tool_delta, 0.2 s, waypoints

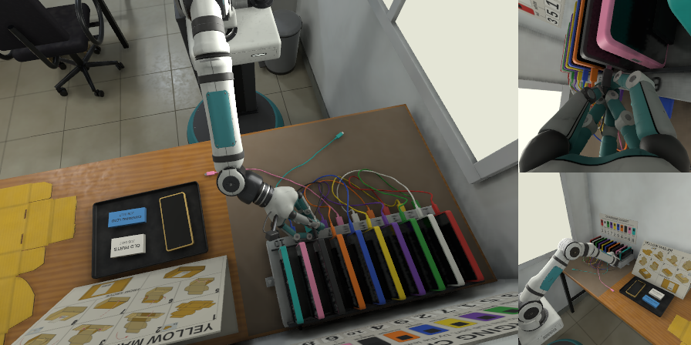R 138 687 144, 86 36 -36, -10 81 57, 8, tips 0 -8 150, 20 -8 144, 9 -8 146, 15 5 144, 4 4 145. Base. Camera 1599, -2 92 39, 100 2 0

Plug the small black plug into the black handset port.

R501498501501500500536t500529481i476509485m472481476r504469480l527505479 B500500500
